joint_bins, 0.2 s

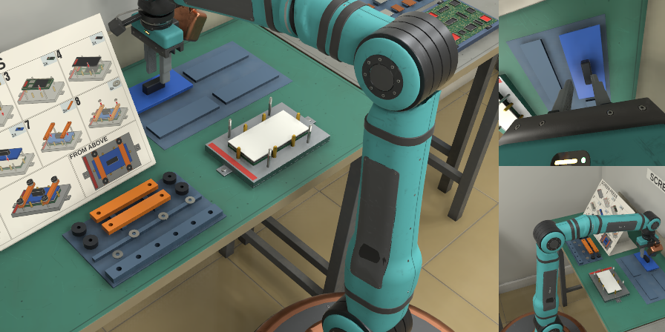R joints -12 1 103 0 76 93, 649 121 65, 0 0 -100, 99 14 0, 34. Camera -451 742 984, 57 -46 -68, -58 -81 6

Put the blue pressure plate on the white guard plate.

128 130 127 128 127 128 79
